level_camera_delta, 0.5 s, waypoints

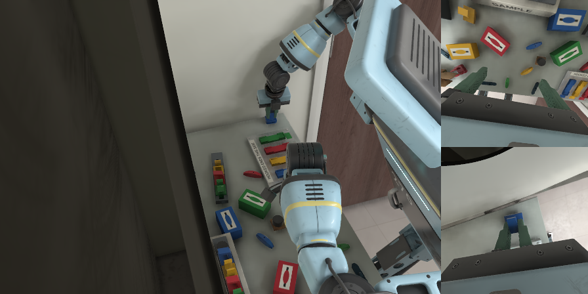R 133 972 1154, -4 98 19, 99 1 14, 16. L 139 823 581, 0 100 0, -18 0 98, 110. Base. Camera 1012, -4 70 71, 100 6 0

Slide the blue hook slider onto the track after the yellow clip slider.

R496447496499501500494 L500500500500500500500 B500500500
